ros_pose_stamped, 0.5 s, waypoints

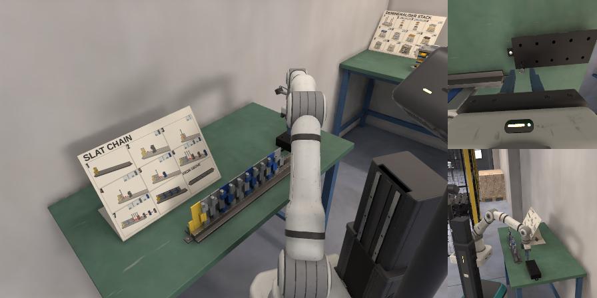R -182 -611 100, 0 0 -100, -87 -49 0, 30. Base. Camera 298 369 782, -15 -80 -58, -97 23 -6
pose: {position: {x: -0.1819, y: -0.6110, z: 0.1002}, orientation: {x: 0.862, y: -0.507, z: 0.001, w: 0.001}}
gripper: {position: 0.0298}
base: {forward: 0.0000, left: 0.0000, turn_left: 0.000}

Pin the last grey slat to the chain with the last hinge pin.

pose: {position: {x: -0.1823, y: -0.6111, z: 0.0929}, orientation: {x: 0.862, y: -0.507, z: 0.001, w: 0.001}}
gripper: {position: 0.0000}
base: {forward: 0.0002, left: -0.0001, turn_left: 0.000}
